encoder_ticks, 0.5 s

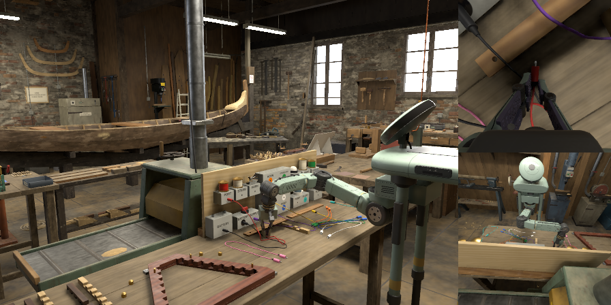R joints 14 103 -87 100 92 -98 122, 679 274 23, 19 -14 -97, -59 -80 0, 13. Torso joints 589. Base. Camera -392 1554 698, 71 -68 -16, -70 -72 -2
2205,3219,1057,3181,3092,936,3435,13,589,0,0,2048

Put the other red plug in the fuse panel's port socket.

2216,3264,1103,3229,3154,906,3478,8,589,0,0,2048
